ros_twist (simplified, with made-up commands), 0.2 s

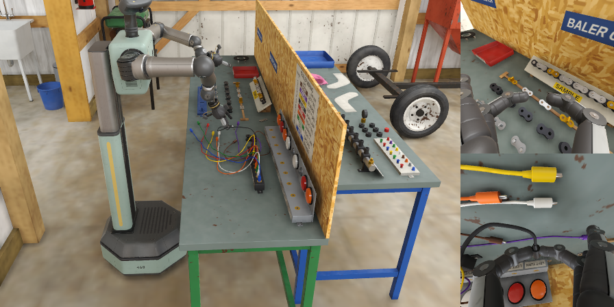R 538 -54 53, 48 8 -88, -3 100 8, 8, tips 0 -15 128, 23 85 142, 0 10 130, -23 85 142. L 562 517 227, 73 50 -47, 57 -82 1, 25, tips 0 23 129, 23 -102 129, 0 -20 131, -23 -103 129. Base. Camera 429 -2123 1057, 5 87 -49, 100 -5 0

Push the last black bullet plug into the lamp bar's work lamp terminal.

right_twist: {linear: {x: 0.001, y: 0.000, z: 0.010}, angular: {x: 0.00, y: 0.00, z: 0.00}}
right_gripper: {position: 0.000}
right_thumb: {thumb_x: 0.000, thumb_y: 0.000, thumb_z: 0.004}
right_index: {index_x: 0.000, index_y: -0.018, index_z: 0.013}
right_middle: {middle_x: 0.000, middle_y: 0.005, middle_z: 0.005}
right_ring: {ring_x: 0.000, ring_y: -0.019, ring_z: 0.011}
left_twist: {linear: {x: 0.000, y: 0.000, z: 0.000}, angular: {x: 0.00, y: 0.00, z: 0.00}}
left_gripper: {position: 0.025}
left_thumb: {thumb_x: 0.000, thumb_y: 0.000, thumb_z: 0.000}
left_index: {index_x: 0.000, index_y: 0.000, index_z: 0.000}
left_middle: {middle_x: 0.000, middle_y: 0.000, middle_z: 0.000}
left_ring: {ring_x: 0.000, ring_y: 0.000, ring_z: 0.000}
cmd_vel: {linear: {x: 0.000, y: 0.000}, angular: {z: 0.00}}
